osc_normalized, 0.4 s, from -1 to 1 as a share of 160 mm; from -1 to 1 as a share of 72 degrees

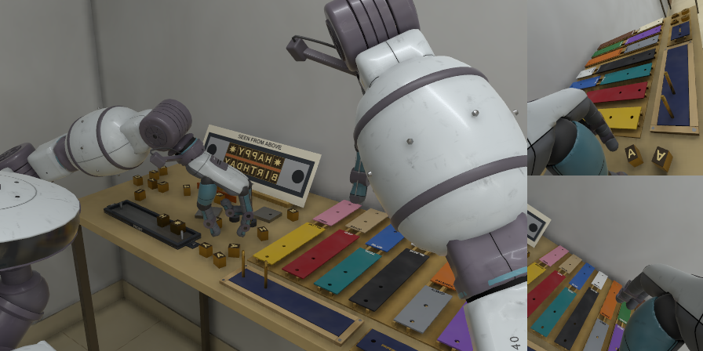R 651 -320 287, 0 0 -100, 100 0 0, 119, tips 21 -14 152, 30 130 154, 6 130 155. L 698 40 55, 2 -2 -100, -62 78 -3, 18, tips 21 -31 153, 23 -85 155, 9 -54 93. Base. Camera 24 -617 562, 71 59 -38, 64 -77 1

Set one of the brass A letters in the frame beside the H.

[0.000, 0.000, 0.000, 0.000, 0.000, 0.000, -1.00, 0.000, 0.000, 0.000, 0.000, 0.000, 0.000, 0.000, 0.000, 0.000, -0.031, -0.125, -0.069, -0.003, -0.006, 0.008, 0.70, 0.000, 0.000, 0.000, 0.000, 0.000, 0.000, 0.000, 0.000, 0.000, 0.000, 0.000, 0.000]
